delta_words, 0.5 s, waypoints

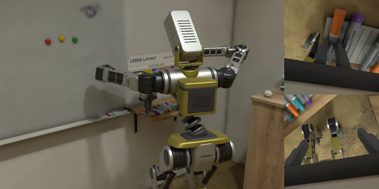R 313 424 1656, 0 100 0, 97 0 24, 110. L 32 582 1646, 0 100 0, 81 0 58, 17. Base. Camera 608, 0 28 96, 100 1 0

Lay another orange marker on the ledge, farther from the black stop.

R right 0 L left 10 up 33 near 2 tipaway 1 ccw 3 tipright 1 close 6 B500500500
